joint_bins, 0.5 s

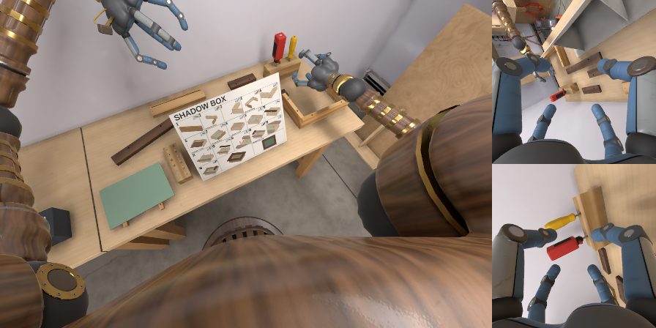R joints 94 63 -104 112 25 -22 -79, 756 -477 162, 93 15 -33, -28 86 -42, 86, tips 0 -53 179, 53 0 179, 0 53 179, -53 0 178. L joints 35 78 -64 80 114 -93 -16, 725 56 367, -24 -66 -71, -49 71 -50, 114, tips 0 66 179, 67 0 179, 0 -67 179, -66 0 178. Torso joints 320. Base. Camera 95 -18 742, 41 -11 -91, -26 -97 0

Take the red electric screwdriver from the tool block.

128 87 132 109 72 177 95 112 128 128 128 128 128 128 128 128 128 128 128 128 128 128 128 128 128 128 128 148 128 128 128 128 128 128 128 128 128 128 128 128 128 128 128 128
